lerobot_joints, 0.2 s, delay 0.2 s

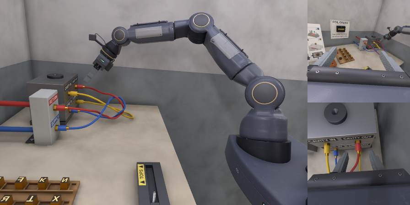R joints 37 41 26 58 -26 43 -17, 672 -483 150, 60 -1 -80, -1 -100 0, 52. L joints 37 -30 -2 142 80 68 62, 330 201 324, 80 -60 -7, -59 -80 9, 110. Torso joints 507. Base. Camera 526 350 348, -16 -93 -33, -99 14 10
{"right_j1.pos": 37.1, "right_j2.pos": 41.3, "right_j3.pos": 25.7, "right_j4.pos": 58.2, "right_j5.pos": -26.5, "right_j6.pos": 43.2, "right_j7.pos": -16.9, "right_grip.pos": 47, "left_j1.pos": 37.1, "left_j2.pos": -30.5, "left_j3.pos": -2.1, "left_j4.pos": 141.6, "left_j5.pos": 79.7, "left_j6.pos": 68.5, "left_j7.pos": 61.9, "left_grip.pos": 100, "t1.pos": 507.3, "forward.pos": 0.0, "left.pos": 0.0, "turn_left.pos": 0.0}

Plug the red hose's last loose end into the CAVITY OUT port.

{"right_j1.pos": 44.3, "right_j2.pos": 27.8, "right_j3.pos": 28.7, "right_j4.pos": 71.9, "right_j5.pos": -21.2, "right_j6.pos": 43.0, "right_j7.pos": -19.1, "right_grip.pos": 66, "left_j1.pos": 37.1, "left_j2.pos": -30.4, "left_j3.pos": -2.0, "left_j4.pos": 141.6, "left_j5.pos": 79.7, "left_j6.pos": 68.4, "left_j7.pos": 61.8, "left_grip.pos": 100, "t1.pos": 507.2, "forward.pos": 0.0, "left.pos": 0.0, "turn_left.pos": 0.0}
